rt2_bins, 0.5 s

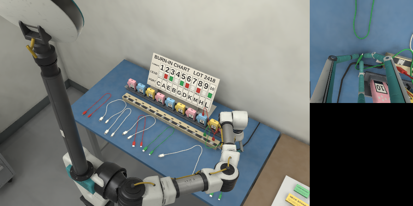R 695 -349 792, 0 0 -100, 26 97 0, 18, tips 0 -16 199, 14 7 200, -12 7 199. Base. Camera -284 -604 2300, 51 41 -75, 59 -81 -4

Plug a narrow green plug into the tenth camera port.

0 128 128 128 128 128 128 244 128 130 128 125 127 128 134 125 128 128 128 128
